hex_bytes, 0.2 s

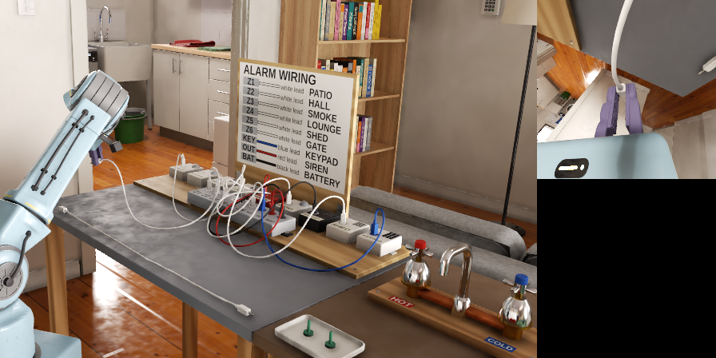R -457 441 1648, 2 91 42, -32 41 -85, 11. Base. Camera 1344, 1 28 96, 100 -4 0

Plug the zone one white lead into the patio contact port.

A146C18008C698A5CAFFF800800800
